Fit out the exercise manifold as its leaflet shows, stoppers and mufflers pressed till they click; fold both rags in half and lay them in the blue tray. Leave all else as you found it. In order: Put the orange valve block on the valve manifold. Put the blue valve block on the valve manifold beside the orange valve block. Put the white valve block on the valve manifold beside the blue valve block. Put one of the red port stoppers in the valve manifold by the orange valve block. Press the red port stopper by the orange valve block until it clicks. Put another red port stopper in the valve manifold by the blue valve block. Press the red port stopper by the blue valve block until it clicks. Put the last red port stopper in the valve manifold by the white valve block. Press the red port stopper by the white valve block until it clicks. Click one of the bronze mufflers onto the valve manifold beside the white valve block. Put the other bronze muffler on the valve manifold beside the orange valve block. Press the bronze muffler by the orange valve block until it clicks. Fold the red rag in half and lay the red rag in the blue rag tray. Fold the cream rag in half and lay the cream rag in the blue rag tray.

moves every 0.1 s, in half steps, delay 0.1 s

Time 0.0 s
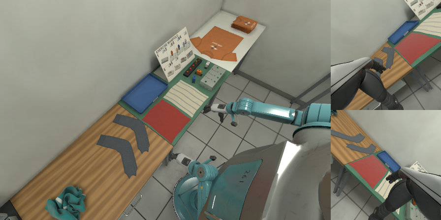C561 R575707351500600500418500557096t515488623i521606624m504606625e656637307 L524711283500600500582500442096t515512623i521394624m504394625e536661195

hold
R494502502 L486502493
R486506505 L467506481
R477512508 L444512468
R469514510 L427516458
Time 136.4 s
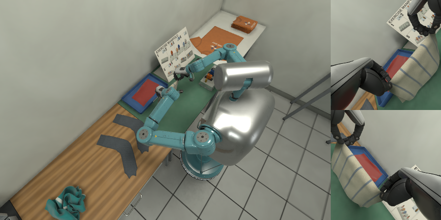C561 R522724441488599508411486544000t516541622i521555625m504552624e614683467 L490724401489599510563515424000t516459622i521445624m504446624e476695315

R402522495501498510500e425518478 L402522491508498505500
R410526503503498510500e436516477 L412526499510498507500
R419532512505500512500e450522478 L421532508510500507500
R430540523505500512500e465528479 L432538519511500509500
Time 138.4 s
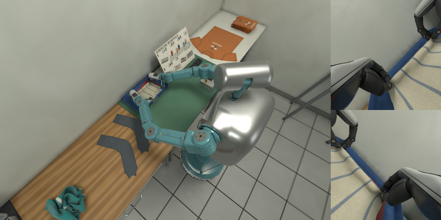C561 R465757465458589520420454539000t516541622i521555625m504552624e574704441 L434757424470588535558547433000t516459622i521444624m504446624e486708323

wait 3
Lm500501500
R498500502t500497501i500502500m500506501 L498498502t499504501i500497500m500495501
R496498502t500483502i500515501m500518502 L498498504t499517502i500485501m500483501
R494496502t500474502i500524500m500525501 L496496506t499526502i500477501m500481500
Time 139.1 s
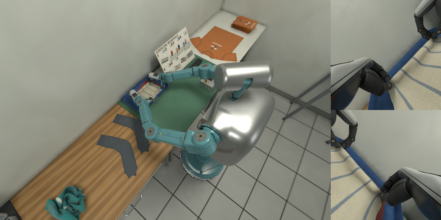C561 R465757465458589520420454539000t516541622i521555625m504553624e574704441 L434757424470588535558547433000t516459622i521444624m504445625e486708324

R494494504t500477501i500522500 L496494504t499523501i500480501m500480500
R494494504i500513500m500513500 L496494504
R494494502 L496494504i500496500
R496492502 L496492506
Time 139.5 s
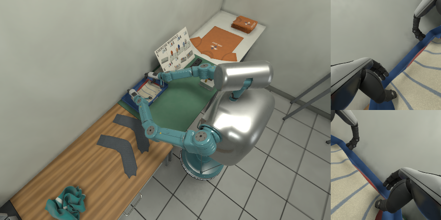C561 R464756466458589520420454539047t516516624i521578625m504577625e572703440 L433756425470588535558547433047t515484624i521422625m504423625e486707325

R496490502 L498488506
R496484502 L498484504
R496468502498500498500 L498468502498502498500
R500448500498500494500 L500450500494502496500
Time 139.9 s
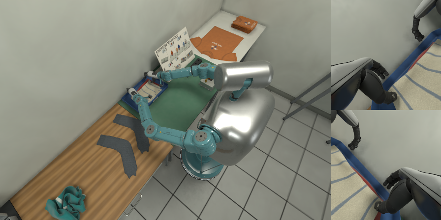C561 R463754466458589520420454539051t515514624i521580626m504580625e572702440 L432753426470588535558547433051t515486624i521421625m504421625e485706326

R506428496495502490500e507442537 L504428496490500493500
R517418491493502485500e513432541 L513416487489500491500
R542430475491500483500e532442549 L535428465487502489500
R567452459491500481500e548460550 L556454444483502487500
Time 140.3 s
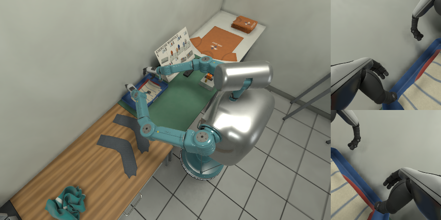C561 R464740465464592517418460541051t515514624i521580626m504580625e573691447 L433739424474592530559540430051t515486624i521421625m504421625e479697323

R582472450491500481500e555474546 L567476433483502487500
R586484448491500483500e555480538 L569486431485502487500e483482437
R588492449491500483500e552484532 L572492429487500487500e487484439
R588492449491500483500e548486528 L572490429487500487500
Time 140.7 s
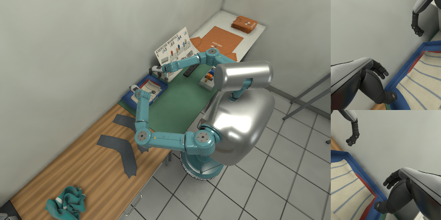C561 R481733455476596512414473543051t515514624i521580626m504580625e585684457 L447732411482596520561527426051t515486624i521421625m504420625e474692309

R586492448491500483500e542486523 L572492427487500489500
R586490448491502485500e541486519 L572492429487502489500
R586490446493502485500e537486517 L572492429487502487500
R586490448493500483500e533488513 L572492429485500487500
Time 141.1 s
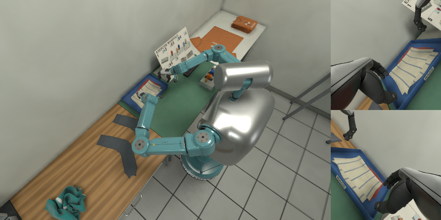C561 R500731444487599506412485544051t515514624i521580626m504580625e594681462 L462731395490599512562516424051t515486624i521421625m504420625e473689298

R580494452493500483500e527490510 L565492435487500489500
R567494459493502487500e521490508 L556492444489500491500
R550496470495502490500 L541496459490500493500
R532496480496500494500 L526498474494500494500
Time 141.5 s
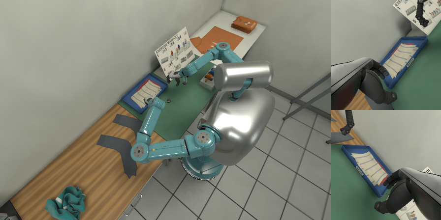C561 R517729434497600502411496545051t515514624i521580626m504580625e601679465 L477729381497600503563504422051t515486624i521421625m504420625e473686290

R515498489 L513500489
R504500496498500498500 L504500496
R500500500
hold
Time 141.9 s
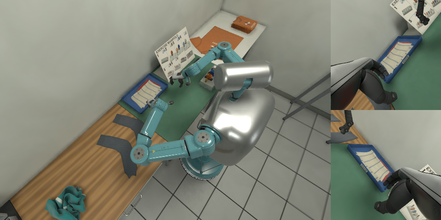C561 R522729431500600501411499545051t515514624i521580626m504580625e602679465 L480728377500600501563501422051t515486624i521421625m504420625e473686288

hold
hold
hold
hold
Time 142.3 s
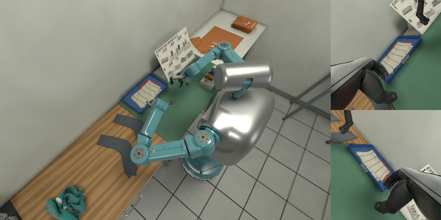C561 R522729431500600500411500545051t515514624i521580626m504580625e602679465 L480728377500600501563500422051t515486624i521421625m504420625e473686288

hold
hold
hold
hold
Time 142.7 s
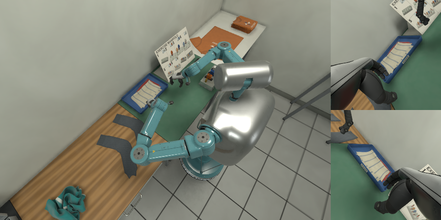C561 R522729431500600500411500545051t515514624i521580626m504580625e602679465 L480728377500600501563501422051t515486624i521421625m504420625e473686288

done
